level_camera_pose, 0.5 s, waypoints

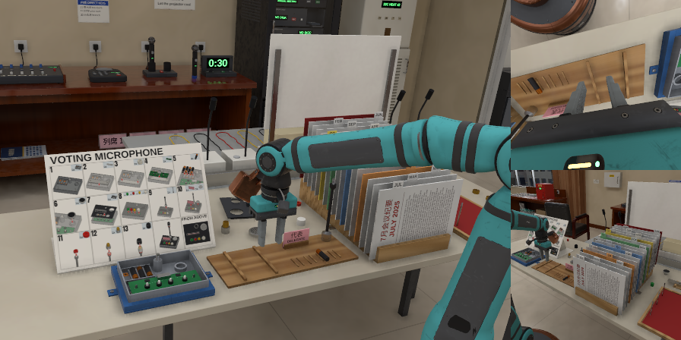R 80 637 1139, -1 100 -1, -90 -1 -43, 38. Base. Camera 737, 2 37 93, 100 -7 0
R520659535499600499410499457038 B500500500

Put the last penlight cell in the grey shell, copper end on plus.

R556664554500600500410500456038
